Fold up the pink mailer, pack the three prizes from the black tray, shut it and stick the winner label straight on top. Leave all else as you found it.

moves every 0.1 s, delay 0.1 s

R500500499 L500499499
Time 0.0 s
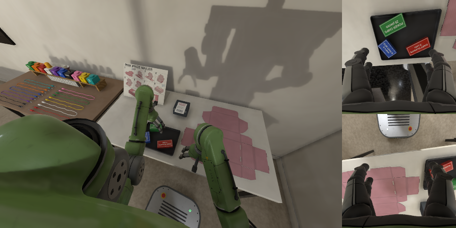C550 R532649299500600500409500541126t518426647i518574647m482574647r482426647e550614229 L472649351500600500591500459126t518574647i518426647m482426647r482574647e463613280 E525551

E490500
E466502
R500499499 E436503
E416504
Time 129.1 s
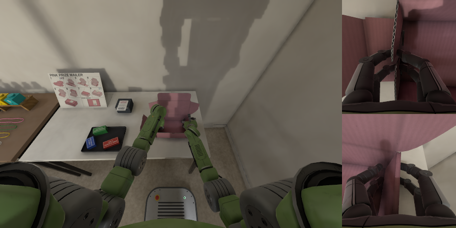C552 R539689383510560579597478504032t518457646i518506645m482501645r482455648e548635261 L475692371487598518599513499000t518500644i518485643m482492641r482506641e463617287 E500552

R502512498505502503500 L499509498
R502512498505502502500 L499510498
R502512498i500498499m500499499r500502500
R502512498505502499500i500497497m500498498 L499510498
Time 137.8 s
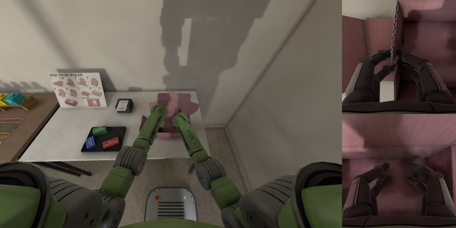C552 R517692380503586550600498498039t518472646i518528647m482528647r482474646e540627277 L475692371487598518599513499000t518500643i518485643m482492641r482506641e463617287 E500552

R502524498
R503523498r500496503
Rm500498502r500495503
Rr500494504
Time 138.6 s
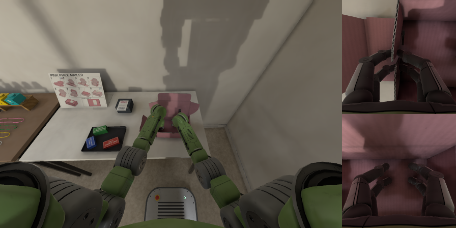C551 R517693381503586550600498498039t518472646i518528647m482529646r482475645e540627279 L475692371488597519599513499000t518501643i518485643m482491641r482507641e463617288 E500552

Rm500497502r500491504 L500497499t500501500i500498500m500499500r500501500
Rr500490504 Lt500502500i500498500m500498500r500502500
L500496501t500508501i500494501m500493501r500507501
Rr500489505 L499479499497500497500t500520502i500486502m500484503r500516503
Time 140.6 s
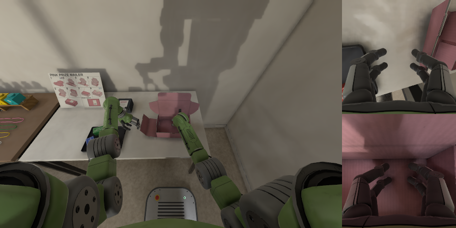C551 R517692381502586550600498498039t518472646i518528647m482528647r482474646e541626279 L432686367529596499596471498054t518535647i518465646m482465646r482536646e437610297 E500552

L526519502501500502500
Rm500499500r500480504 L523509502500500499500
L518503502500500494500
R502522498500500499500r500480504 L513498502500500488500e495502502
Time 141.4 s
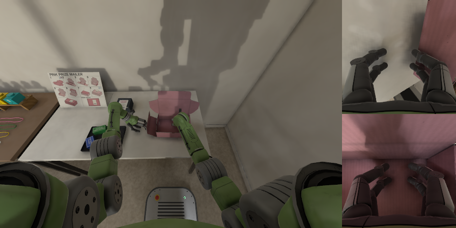C551 R517691381501586551600499499039t518472646i518528647m482528646r482474646e541625278 L448687367553584499584447498054t518535647i518465646m482465646r482534647e437614297 E500552

Rr500477504 L518486502500500485500e497499502
L522488502500500488500e501498501
Rr500476504 L525489501499500490500t500501500e504499500
Re499507499 L527492501499500493500r500502500
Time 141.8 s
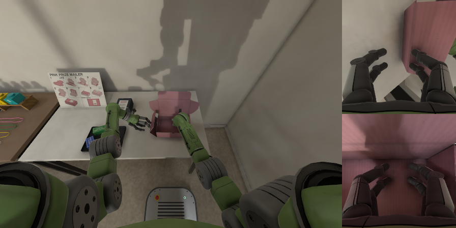C551 R517692381502586551600499499039t518472646i518528647m482528646r482474646e541625278 L457681367570572499572430498053t518534647i518465646m482465646r482533647e436615298 E500552

Rr500475504 L528495502
L532497501500500503500
Rr500474503 L534498501501500508500
L531499500504500513500r500502500
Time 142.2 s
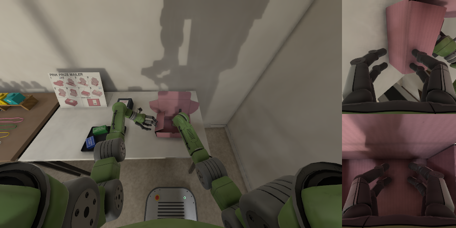C551 R517692381501586551600499499039t518472646i518528647m482528646r482474646e541625278 L469678367570572499572430498054t518535647i518465646m482465646r482534647e441615296 E500552

Rm500501501r500473503 L525500499509499518500
L520503500515497524500
Rm500502502 L516505501518496525500
L509503502512497516500
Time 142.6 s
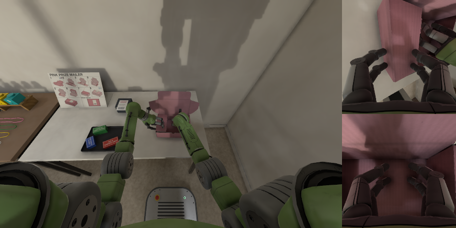C551 R517692381501586551600499499039t518472646i518528647m482527646r482473646e540625278 L479679366545588515589456491054t518535647i518465646m482465646r482536647e450619283 E500552

L502502503505499506500
Rm500503502
Rm500504502r500475504 Lm500502500r500499500
Lr500498500
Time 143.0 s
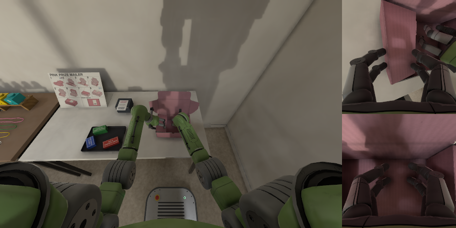C551 R517692381502586551600499498039t518472646i518528647m482526646r482472646e540625278 L480679366536590523593466489055t518535647i518464647m482464646r482537647e453621276 E500552

Rm500504502
Rm500505502 L500503503r500497499
L499504504i500502500
L499505505
Rm500505502 Lr500497500
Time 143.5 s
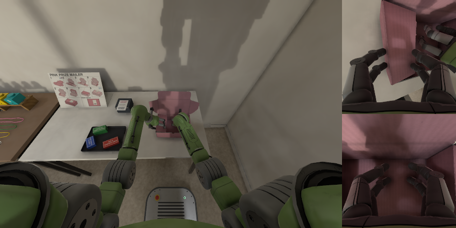C551 R517692381502586551600499498039t518472646i518528647m482527646r482473646e540625278 L480679367536590523593466489054t518535647i518465646m482464646r482536646e453621277 E500552

hold
Rm500506502
hold
L500505505506498505500t500494500i500501500r500500501
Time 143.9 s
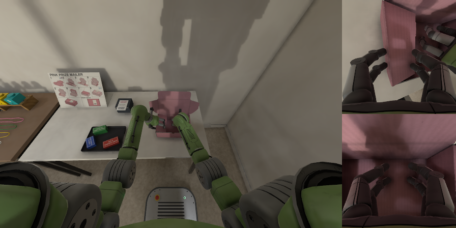C551 R517692381502586551600499498039t518472646i518528647m482527646r482473646e540625278 L480679367536590523593466489054t518535647i518465647m482465646r482535646e453621277 E500552

L501508509517495513500t500489500i500500501
Rm500506502 L502511515524493518500t500488500i500499500r500501500
L501512522526491519500t500488500
Rm500507502 L501512526525491515500t500488500
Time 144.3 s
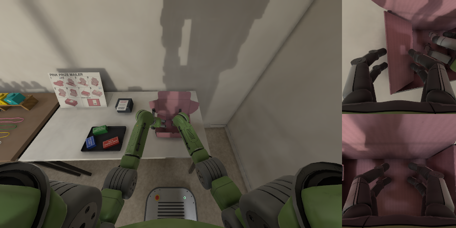C551 R517692381502586551600499498039t518472646i518528647m482527646r482473646e540625279 L480682371520588543598483490044t518525647i518465647m482465646r482537647e455626269 E500552

L500512525523494508500t500491500i500501500
L498512522518497503500t500500498i500507499m500506499r500492499
L496513517514498501500t500501498i500510499m500510499r500488499
Rm500508502 L496511512509499501500t500497498i500513498m500513498r500483498
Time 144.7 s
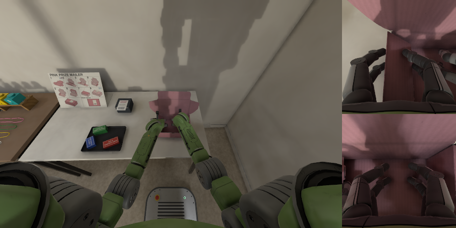C551 R517692381501586551600499498039t518472646i518528647m482527646r482473646e540625279 L479685381503571570600499496033t518515646i518466647m482466646r482540646e456632264 E500552

Rr500474503 L495509508505500500500t500494499i500510498m500511498
L494506507503499500500t500494499i500509498m500509498r500484498
R501522497 L495505506t500493498i500509498m500510498r500487498
Rm500509503 L495504504t500491498i500510498m500509499r500490499
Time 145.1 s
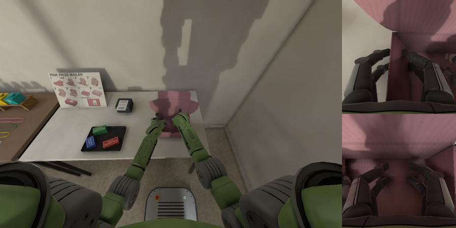C551 R517692382501586551600500498039t518472646i518528647m482527646r482473646e540625278 L478688383502564577600500497019t519513645i518478645m482478644r482528645e456634263 E500552

L494503504t500490497i500510498m500509498r500490498
L493503504t500488496i500510498m500509498r500488498
L493503504
Rm500511502 L493503504i500508497r500489497
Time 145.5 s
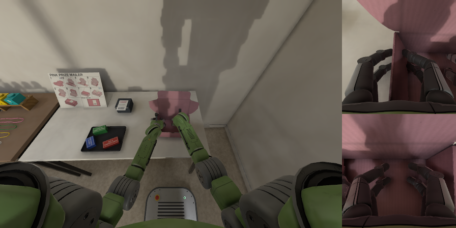C551 R517692382501586551600500498039t518472646i518528647m482526646r482472646e540625279 L476688384502564577600500497014t518512646i518482644m482482644r482525646e455634263 E500552

L493503503t500489495
Rm500511502 L495504503
Rr500484503 Lt500488495
Rm500507502r500489502
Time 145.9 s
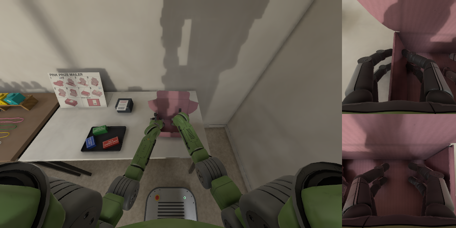C551 R517691382501586552600500498039t518472646i518528647m482530647r482462647e540625278 L475688384502564577600501497014t518512645i518482644m482482644r482524645e455634263 E500552

Rr500494502
Rm500505501r500497502
Rm500504501r500500502 Lt500505499i500503501m500503501r500497501
Rr500503502 Lt500504499
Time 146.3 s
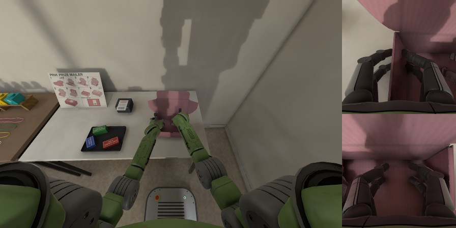C551 R516691382500585552600501498039t518472646i518528647m482532647r482459648e540625278 L475688384502564577600501497014t518512645i518482644m482481645r482523645e455634263 E500552

Rm500502501r500505502 Lt500504498
Rm500501501r500507501 Lt500504498r500497501
Rm500500501r500509501 Lt500508500
Rm500499501r500511500 Lt500510502
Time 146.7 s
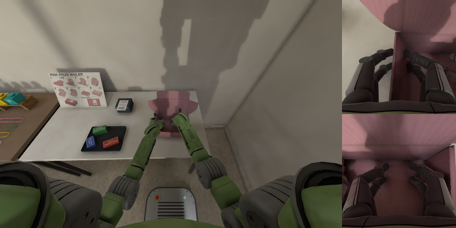C551 R516691382500585552600501498039t518472646i518528647m482533647r482460648e541625278 L475688384502564577600500498019t518518643i518483646m482482646r482526647e456634263 E500552

Rm500498501r500513500 Lt500510502r500494499
Rm500497500r500515499
Rm500495500r500517499
Rm500494500r500519498
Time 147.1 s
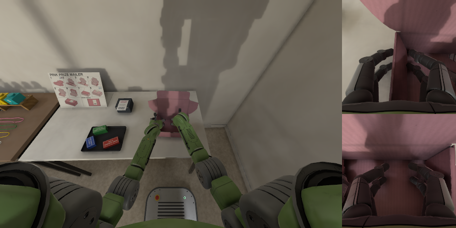C551 R516691382500585552600501498039t518472646i518528647m482534647r482461648e541625278 L475688384502564577600500498030t518529645i518483646m482482646r482526648e456634263 E500552

Rm500493500r500521498
Rm500492500r500523497
Rm500490500r500525496
Rm500489500r500527496 L499503502500501500500
Rm500489500r500522496 L497503502501502500500
Rm500491500 L494502503501502501500
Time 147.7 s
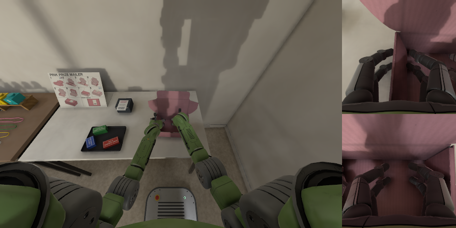C551 R517692382502585552600499498039t518472646i518528647m482531646r482477646e540625279 L475688384502564577600500497030t518529645i518483646m482482646r482526648e456634262 E500552

Rm500493501r500504499 L492502504501502503500
Rr500498501 L492504504501501503500
Rm500497502r500494502 L493506504500501504500
Rm500498502r500492502 L494509503500501504500r500494499
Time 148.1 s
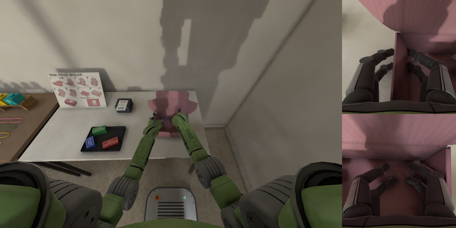C551 R517692382504585552600496498039t518472646i518528647m482524645r482487644e539625279 L473688384501562578600503496029t518529645i518484646m482484646r482527648e455634262 E500552

Rm500500503r500489503 L495511502500501504500i500501500
Rm500503503r500487503 L496512501500500503500
Rm500506504r500485504 L497511501500500502500
Rm500508504r500483504
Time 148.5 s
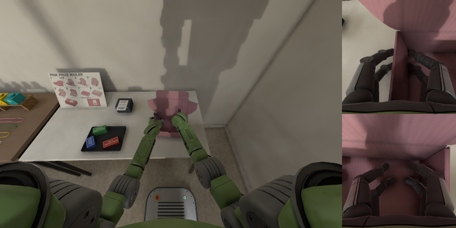C551 R517692382504586552600497498039t518472646i518527647m482519645r482484643e540625279 L472689385499563578600508496028t518529645i518485646m482484646r482527648e456634264 E500552

Rm500511504r500482504 Li500502500r500495499
Ri500501500m500513504r500481504
Rm500515505r500480505
Ri500502500m500517505r500478505 L497503500i500502500
Rm500519505r500476505 L497498500
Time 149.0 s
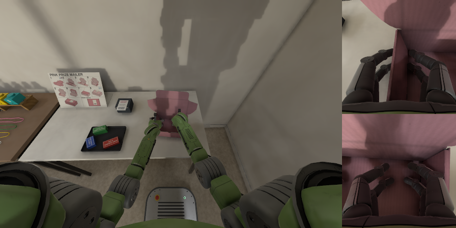C551 R517692382504586551600497498038t518472646i518527647m482519645r482481644e540625279 L472689385498563578600508496028t518529645i518485646m482484646r482527647e456635264 E500552

Rm500521505r500475505 L497498501
Rm500523505r500473505 Li500502500
Rm500525504r500471505 Lr500493499
Ri500502500m500526504r500470505 Lr500494499
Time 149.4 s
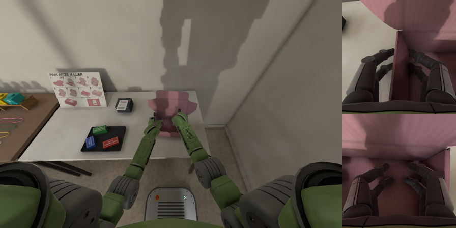C551 R517692381503586551600497498039t518472646i518527647m482519645r482480644e540625278 L472688385498563578600509496027t518529645i518486646m482484646r482530648e456634263 E500552

Ri500502500m500528504r500469505 Li500507499m500506501r500494498
Ri500502500m500529504r500468505 Li500509498m500510498r500491498
Ri500501500m500529503r500468504 Li500510497m500510497r500488497
Ri500499500m500529503 Lm500512495r500487497
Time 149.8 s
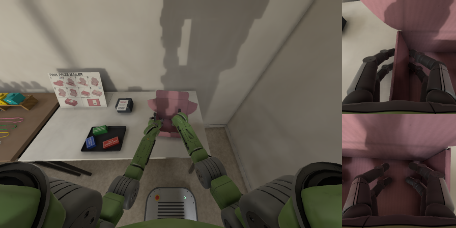C551 R516692382503586551600498498041t518472646i518529647m482523646r482475645e540625279 L472688385498562578600509496024t518529645i518488647m482488646r482531648e456634263 E500552

Rm500528502 L500502501500501500500i500509497m500512494
Lm500512494
hold
Rr500477502 Lm500511495
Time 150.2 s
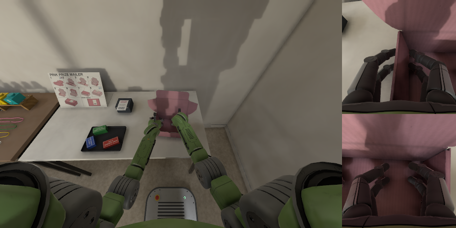C551 R516691382503586552600499497040t518472646i518528647m482530647r482469647e540625279 L472688385497562578600509497023t518529645i518490646m482491645r482531648e456634263 E500552

Rr500479502
Rm500519500r500481502
Rm500517500r500483503
Rm500515499r500486503
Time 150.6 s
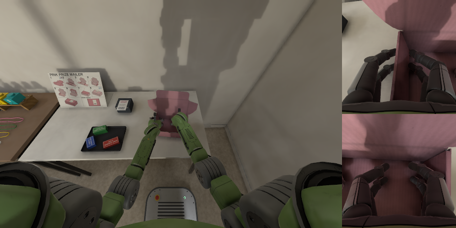C551 R516691382503586552600498497040t518472646i518528647m482535648r482464647e540625279 L472688385497562578600509497022t518529645i518490646m482491645r482531648e456634263 E500552

Rm500513499r500487503
Rm500512499r500489503 L500501501
R508519494m500510499r500490503 L500499501
R508515494m500508499r500491503 L500497502
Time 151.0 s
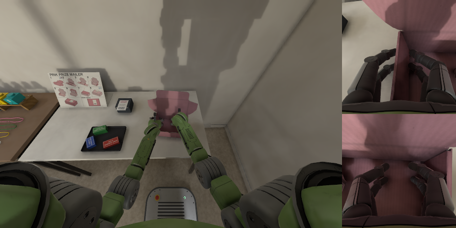C551 R516691382502586552600499497040t518472646i518528647m482536648r482465648e540625278 L472688385497562578600509497022t518529645i518491646m482491645r482531648e456634263 E500552

R508514494m500507499r500492502 L499496502500503501500
Rm500505499r500493502 L496496503501504502500
Rm500504499r500494502 L494497503501505502500
Rm500503499r500496502 L494498503500505502500i500505498m500507497r500485497
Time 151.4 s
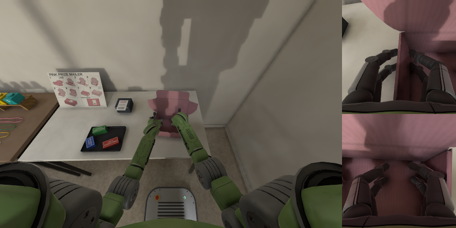C552 R516691381502586551600500497040t518472646i518528647m482534648r482465648e540625277 L471687385497562578599511494019t518529645i518493646m482495643r482533648e456634262 E500552

Rm500503499r500497502 L495499503i500502499m500504498
Rm500503499r500499501 L497499503501502500500r500482496
Rm500503499r500500501 L497499502i500502499r500481496
Rm500503499r500502501 Li500503499m500504498
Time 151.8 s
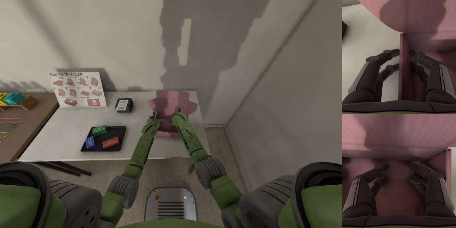C552 R516691381502586551600499497040t518472646i518528647m482531647r482465648e540625278 L470687385500563578599512491018t518529645i518495645m482498642r482535648e455634262 E500552

Rm500503499r500503500 Li500503498m500503498r500493498
Rr500505500 Li500503497m500505497r500489500
Rm500503500r500506500 Lm500506496
Rr500507500 L499500501i500503497m500506495
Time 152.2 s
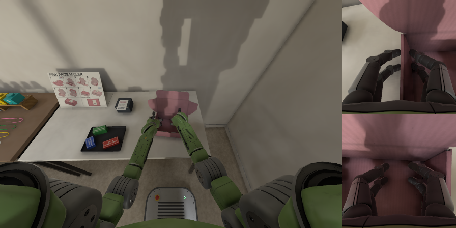C552 R516691381502586551600499497040t518472646i518528647m482530646r482465648e540625277 L470687385500563578599512490016t518529645i518497643m482500641r482538648e455634262 E500552

Rr500508499 Lm500506496r500488499
Rm500502500r500510499 Li500502499
Rr500511499 Li500501500
R507513494m500501500r500512499
Rm500501501r500513499
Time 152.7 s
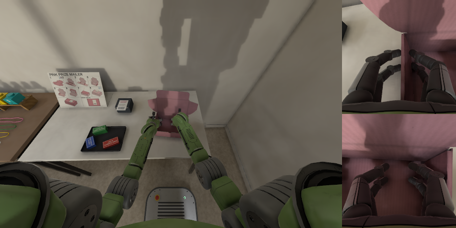C552 R516691381501586551600500497040t518472646i518528647m482530646r482466647e541625277 L470687385500563578599512490015t518529645i518498642m482501640r482537649e455634262 E500552

Rm500500501r500513499 Li500500501m500499501
Li500499501m500498502
Rr500513499 Li500499501m500498502
Lm500498502
Rr500513499 Lm500500501r500489499
L500501502501500503500m500501499
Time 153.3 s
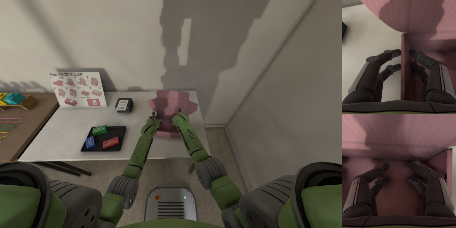C552 R516691381502586551600500497040t518472646i518528647m482529647r482470647e541625277 L470687385500562578599512490016t518529645i518497643m482499642r482537649e455634262 E500552

Rm500501500 L501503502501501506500
Rr500511499 L500505502501501507500i500501499
L499507501501500506500
L499510501i500503498
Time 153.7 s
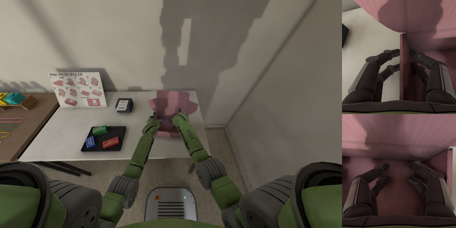C552 R516691381502586551600500498040t518472646i518528647m482529647r482472647e541625278 L470687386498562579598517488017t518529645i518496644m482500641r482537649e456634263 E500552

L499513501i500504498
Rm500500501 L499515500r500490499
Rr500509499 L498516500501498502500i500505498
Rr500508499 L498516500i500506498r500492499
